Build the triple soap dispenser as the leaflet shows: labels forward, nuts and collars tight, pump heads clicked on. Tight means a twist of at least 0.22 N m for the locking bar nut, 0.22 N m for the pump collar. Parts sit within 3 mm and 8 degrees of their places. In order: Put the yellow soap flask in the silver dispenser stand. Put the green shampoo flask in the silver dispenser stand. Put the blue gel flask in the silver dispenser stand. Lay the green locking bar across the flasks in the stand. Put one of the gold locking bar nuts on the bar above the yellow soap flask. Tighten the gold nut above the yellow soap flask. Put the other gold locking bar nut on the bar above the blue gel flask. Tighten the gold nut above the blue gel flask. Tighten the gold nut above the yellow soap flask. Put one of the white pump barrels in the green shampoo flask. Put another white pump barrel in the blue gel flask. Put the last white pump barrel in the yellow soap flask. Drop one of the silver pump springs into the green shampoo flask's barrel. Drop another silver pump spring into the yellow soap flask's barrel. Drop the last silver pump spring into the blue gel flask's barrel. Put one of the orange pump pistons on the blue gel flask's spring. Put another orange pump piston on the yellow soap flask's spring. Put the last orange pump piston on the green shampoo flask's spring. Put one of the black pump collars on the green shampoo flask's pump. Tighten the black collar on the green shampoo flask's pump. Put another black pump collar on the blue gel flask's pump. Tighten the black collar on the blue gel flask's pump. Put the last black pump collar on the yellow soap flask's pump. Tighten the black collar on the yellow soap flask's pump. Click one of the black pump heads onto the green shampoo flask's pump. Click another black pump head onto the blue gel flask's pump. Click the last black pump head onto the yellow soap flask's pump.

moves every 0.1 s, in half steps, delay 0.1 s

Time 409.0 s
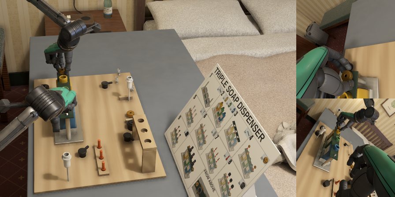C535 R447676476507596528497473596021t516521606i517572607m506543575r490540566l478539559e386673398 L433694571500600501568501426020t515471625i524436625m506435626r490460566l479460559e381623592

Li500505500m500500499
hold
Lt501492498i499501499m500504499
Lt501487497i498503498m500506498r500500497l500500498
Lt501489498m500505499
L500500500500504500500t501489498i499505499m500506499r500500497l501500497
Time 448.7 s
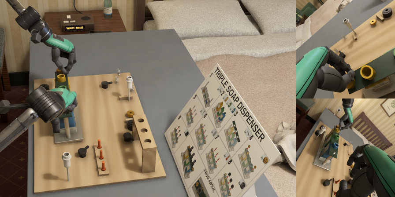C535 R447676476507596528497472596021t516521606i517572607m506543575r490540566l478539559e385672398 L434694571500600499401500486000t528454620i524447626m505451622r490457556l478458551e352633629

L489502512500600500500i498512496e461542527
L492504512500594500500
L492508512500582500500t489503502i496514495m500501500e498540513
L491508513497548501500e500532509
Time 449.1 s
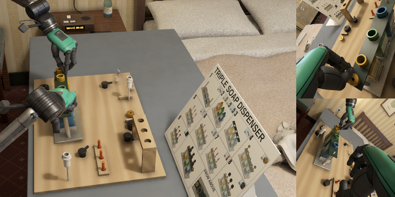C535 R447677476507596528497472596021t516521606i517572607m506543575r490540566l478539559e386673398 L434693571500600500415500552000t527449618i526442628m505452622r490457556l478458551e345641635

L490508515499518502500m500501500
Lt491505503m500501500
hold
L495500504500500500500t491506502i497516495
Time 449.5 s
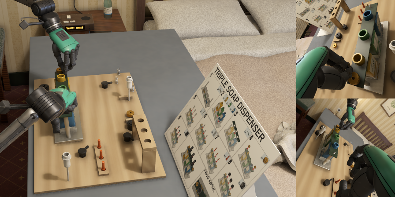C535 R447676476507596528497472596021t516521606i517572607m506543575r490540566l478539559e386672398 L434694571500600499423501564000t525447618i525440628m505453622r490457556l478458551e346644635

Li497515495m500501500
Lt492506501i497514496
R496498503
L493498510t493506501
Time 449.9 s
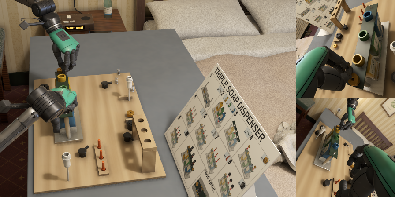C535 R447676476507596528497472596021t516521606i517572607m506543575r490540566l478539559e386672398 L435694570500600499423501563000t524449617i525442628m505454622r490457556l478458551e346644635

L496498503500500500500t493506501i497512497
hold
Lt494505500i497510497
hold
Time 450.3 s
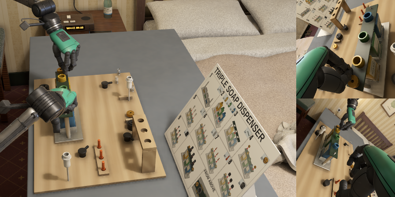C535 R447677476507596528497472596021t516521606i517572607m506543575r490540566l478539559e386672398 L435694569501600499422501563000t522452617i524444627m505455622r490457556l478458551e347644635

Lt494505500i498508497
Lt495505501i500502500m500498501
Lt496510502i501495501m501491502r500500503l500500502
Lt496518504i502484503m501482503r500503505l501502504
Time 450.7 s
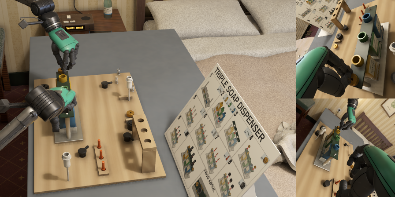C535 R446676477508596528496473596021t516521606i517572607m506543575r490540566l478539559e386672398 L434693570501600499423502563000t518457617i523446627m505453623r490457556l478458551e346644635

Lt497521504i501482503m501480502r500502509l501503507
Lt498517504i500487500l500501504
Lt499513504i500494498r500500504l500500502
Lt499511505i500498498r500500502l500500502
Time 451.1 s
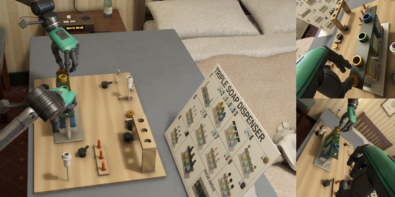C535 R447676476507596528497473596021t516521606i517572607m506543575r490540566l478539559e386672398 L435692570501600499423501563021t516468619i524431629m507432625r490459565l478460557e346644635

Lt499512506i500499499
Lt499512506
Lt500511505i500501499
Lt500510504i500501499
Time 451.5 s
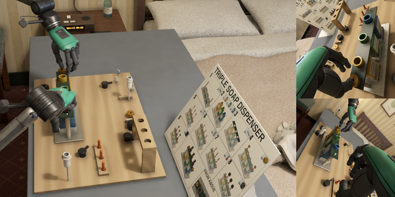C535 R446676476508596528497473596021t516521606i517572607m506543575r490540566l478539559e386672398 L435691570501600499423502563022t516468622i524430627m507432625r490460566l478461559e347644635

Lt500511503
Lt500512503
L497514505t500513503
L495508509t500514503i500501499
L494506508t500515503
L494504508t499517503
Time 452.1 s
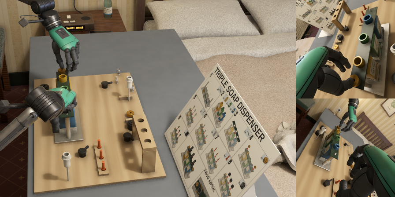C535 R447676476507596528497473596021t516521606i517572607m506543575r490540566l478539559e386672398 L435691570501600499423501563020t516467624i524431626m507432625r490459566l478461559e346644635

Lt498519502
Lt498516501
Lt499498499
Lt500491498
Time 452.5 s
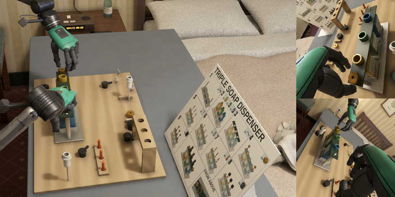C535 R447676477507596528496473596021t516521606i517572607m506543575r490540566l478539559e386672398 L434692571500600499423501563038t515485626i524432625m507432625r490459566l478461559e346644635

Lt500490498
L498500499500494500500
L498498499500486500500
L496498500500476500500
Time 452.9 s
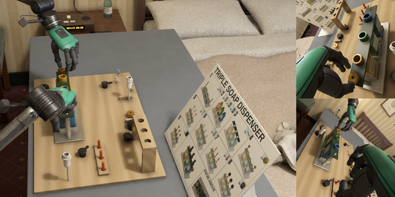C535 R447676476507596528497473596021t516521606i517572607m506543575r490540566l478539559e386672398 L434692571500600499422501562029t515476624i524432625m507432625r490459566l478461559e345644635

L492498498500464500500
L490498497500452500500
L490498497499442502500e496478495
L492498498499438502500e505472489
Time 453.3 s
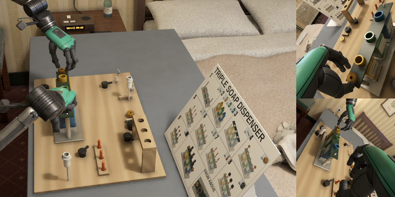C535 R447676476507596528497473596021t516521606i517572607m506543575r490540566l478539559e386672398 L433691571501600499409501541028t515475624i524432625m507432625r490459566l478461559e344643636

L494498499500438500500e514470485
L498502499500438500500
L498502499500438500500
L499506497501438503500
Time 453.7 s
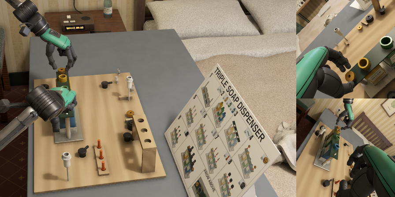C535 R447676476508596528496473596021t516521606i517572607m506543575r490540566l478539559e385672398 L431691571501600499400501497028t515475624i524432625m507432625r490459566l478461559e346637633

L501504498502436501500e546464463
L501506498500436500500
L500508500500440500500
L500510500501446503500e542476461
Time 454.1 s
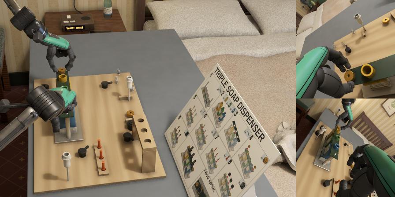C535 R447676476507596528497473596021t516521606i517572607m506543575r490540566l478539559e386672398 L431693571501600499412501452028t515475624i524432625m507432625r490459566l478461559e355631626

L500510500501454503500
L500506500500466500500
L500506500500478500500
L500502500500488500500
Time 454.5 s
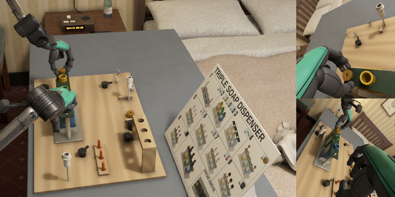C535 R447676476507596528497473596021t516521606i517572607m506543575r490540566l478539559e386672398 L432695571501600499433500426028t515475624i524432625m507432625r490459566l478461559e362627619

hold
hold
L498500499502500501500
L498498499t500498500i500502500m500502500
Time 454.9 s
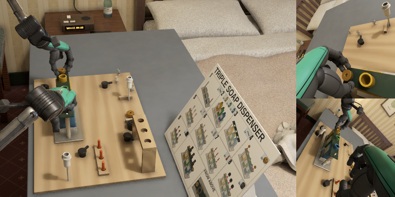C535 R447676476507596528497473596021t516521606i517572607m506543575r490540566l478539559e386672398 L432695571501600499437500422028t515475624i524432625m507432625r490459566l478461559e364627618

Lt500496500i500504500m500504500
Lm500504500
Lt500496500i500504500m500505500
Lt500496500i500504500m500499500
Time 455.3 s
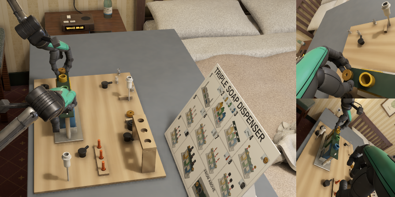C535 R447676476507596528497473596021t516521606i517572607m506543575r490540566l478539559e386672398 L431695571501600500437501422022t515472624i524435625m507434625r490459566l478461559e364627618

Lt500499500i500499500
Lt501492498i499503499m499505498r500500499
Lt502484495i498508498m499510497r500500497l501500497
Lt501490497i499506498m500507498
Lt501488496i499506498m500506498r500500497
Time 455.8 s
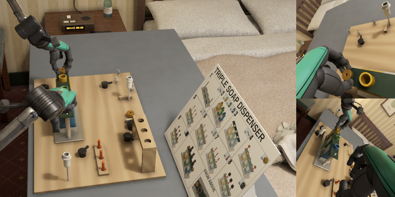C535 R447676476507596528497473596021t516521606i517572607m506543575r490540566l478539559e386672398 L431695571501600500437501422018t515469624i524437625m506436625r490459565l479461558e364627618

Lt501485495i499507497m500507497r500500497l501499498
Lt501483495i498508498m500508497r500500497l500499498
L500498500500502500500m500509497r500500497l500500498
L500498500500510500500r500500497l500500498
L500498500500520500500i499509497l500499498
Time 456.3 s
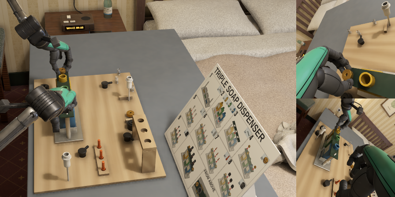C535 R447676476507596528497473596021t516521606i517572607m506543575r490540566l478539559e386672398 L431695571501600500437501422017t515469624i524437625m506436625r490460561l479460554e364627618

L498498499500524500500t501483494r500499497l500499498
L499498497500524500500t501482494
L501498498500524500500t500479493i498510497m500510496l500499499
L501498498498524499500t500477491i498511496m500512495r499499499
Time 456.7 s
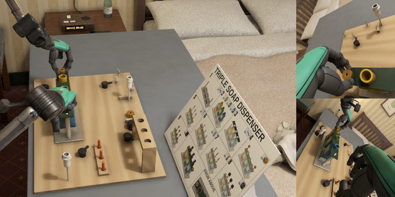C535 R447676477507596528497473596021t516521606i517572607m506543575r490540566l478539559e386672398 L431695571501600500426501433016t517469624i524438625m506436625r490459557l478459552e361628621

L498498499498524499500t499476490i498511496e478504516
L498498499500524500500t498483494i499507498m500509497r500499499l500500499
L498498499500524500500r500498499
L498498499500524500500t497480493i498509497m499511496
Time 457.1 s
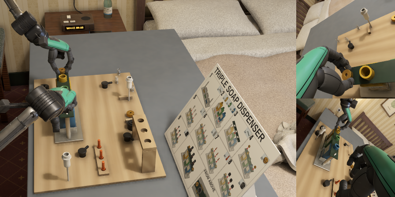C535 R447676476507596528497473596021t516521606i517572607m506543575r490540566l478539559e386672398 L431695571501600500415501447015t518468624i524438625m506436625r490458556l478458551e357630624

L500500500500524500500t497478492i498511497m499512495r500499500
L499500502500524500500t497477491i498511496m500513494
L497498501498524499500t496477491
L497498501498522499500m500512495
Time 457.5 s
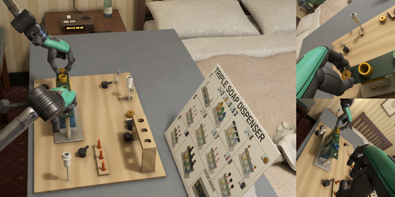C535 R447676476507596528497473596021t516521606i517572607m506543575r490540566l478539559e386672398 L431695570501600500407501463015t519468624i523438625m506437625r490457556l478458550e354632628

L497498501500514500500
L497498501500506500500t494477491
hold
hold
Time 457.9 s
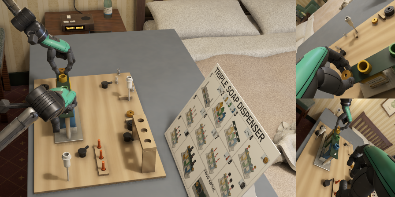C535 R447676476507596528497473596021t516521606i517572607m506543575r490540566l478539559e386672398 L431695570501600500404501473014t519467624i523439624m505437625r490457556l478458550e352634630

L498498504500510500500t492478491
L498496504500520500500
L498496504500524500500
L498496504500524500500e481506511
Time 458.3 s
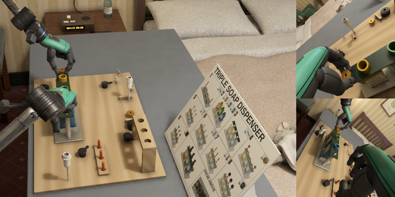C535 R447676476507596528497473596021t516521606i517572607m506543575r490540566l478539559e386672398 L431695570501600500402501479014t519467624i523439624m505437625r490457556l478458550e350635631

L498496504500524500500t490478490i499509497
L498496504500524500500
L498496504500524500500
L500496504498524499500t489479491i498507498m501514494
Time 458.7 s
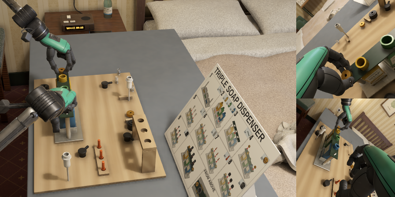C535 R447676476507596528497473596021t516521606i517572607m506543575r490540566l478539559e386672398 L431695570501600500400501497013t519467623i524440624m505436625r490457556l478458550e347637633

L500498504497524501500
L500498504500524500500
L500496504500516500500
hold
